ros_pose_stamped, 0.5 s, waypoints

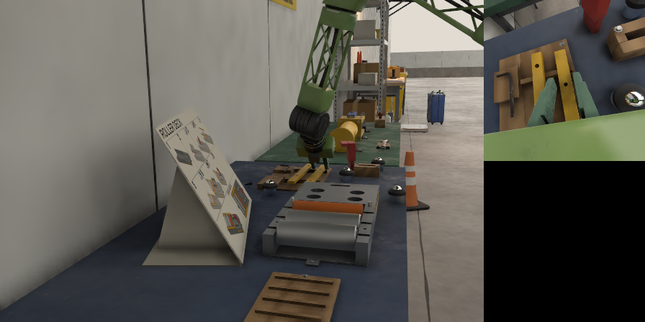R 742 -387 33, -8 -70 -71, -99 12 0, 31. Base. Camera 626 1167 384, 23 -95 -21, -97 -23 -3
pose: {position: {x: 0.7420, y: -0.3871, z: 0.0333}, orientation: {x: 0.614, y: -0.690, z: 0.255, w: 0.287}}
gripper: {position: 0.0306}
base: {forward: 0.0000, left: 0.0000, turn_left: 0.000}

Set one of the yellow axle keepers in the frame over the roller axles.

pose: {position: {x: 0.7416, y: -0.3878, z: 0.0260}, orientation: {x: 0.614, y: -0.690, z: 0.255, w: 0.287}}
base: {forward: 0.0001, left: 0.0000, turn_left: 0.000}
